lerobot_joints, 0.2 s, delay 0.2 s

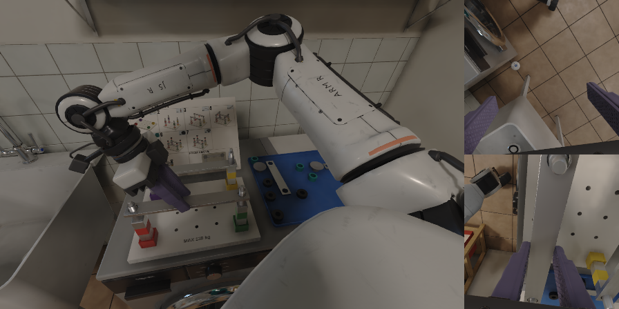R joints 115 23 -115 93 -64 99 8, 410 -182 174, -24 -33 -91, 81 -59 0, 33. L joints 117 52 -90 107 -67 105 -93, 400 240 286, 0 0 -100, -48 88 0, 128. Torso joints 389. Base. Head -46 37. Camera 131 -62 522, 56 -57 -60, -72 -70 0
{"right_j1.pos": 114.7, "right_j2.pos": 23.4, "right_j3.pos": -114.5, "right_j4.pos": 93.3, "right_j5.pos": -64.2, "right_j6.pos": 99.4, "right_j7.pos": 7.9, "right_grip.pos": 26, "left_j1.pos": 117.1, "left_j2.pos": 52.3, "left_j3.pos": -89.7, "left_j4.pos": 107.2, "left_j5.pos": -67.0, "left_j6.pos": 105.3, "left_j7.pos": -93.0, "left_grip.pos": 100, "t1.pos": 388.8, "forward.pos": 0.0, "left.pos": 0.0, "turn_left.pos": 0.0, "pan.pos": -45.8, "tilt.pos": 37.1}

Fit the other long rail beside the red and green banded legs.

{"right_j1.pos": 114.0, "right_j2.pos": 23.4, "right_j3.pos": -114.8, "right_j4.pos": 93.5, "right_j5.pos": -64.7, "right_j6.pos": 98.8, "right_j7.pos": 8.2, "right_grip.pos": 18, "left_j1.pos": 117.1, "left_j2.pos": 52.3, "left_j3.pos": -89.7, "left_j4.pos": 107.2, "left_j5.pos": -67.0, "left_j6.pos": 105.3, "left_j7.pos": -93.1, "left_grip.pos": 100, "t1.pos": 388.8, "forward.pos": 0.0, "left.pos": 0.0, "turn_left.pos": 0.0, "pan.pos": -45.8, "tilt.pos": 37.1}
